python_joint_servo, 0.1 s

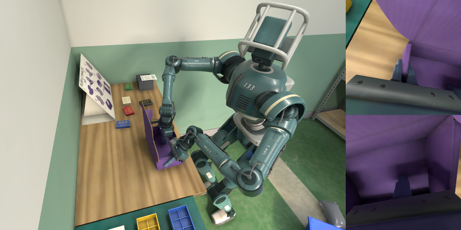R joints 90 19 -112 90 -91 65 -110, 463 -46 15, 4 4 -100, 3 -100 -4, 0. L joints 61 35 -84 112 27 -82 81, 499 107 39, 62 2 -78, 3 -100 0, 9. Torso joints 364. Base. Camera 697 683 832, -27 -73 -63, -95 30 6
right.servo_j([1.579, 0.331, -1.959, 1.578, -1.589, 1.132, -1.918])
right.gripper.move(0.000)
left.servo_j([1.067, 0.613, -1.458, 1.963, 0.467, -1.428, 1.410])
left.gripper.move(0.009)
torso.move(0.364)
base.move(0.000, 0.000, 0.000)

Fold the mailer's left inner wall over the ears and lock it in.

right.servo_j([1.556, 0.325, -1.972, 1.560, -1.603, 1.112, -1.921])
left.servo_j([1.051, 0.610, -1.475, 1.932, 0.448, -1.387, 1.417])
left.gripper.move(0.007)
torso.move(0.362)
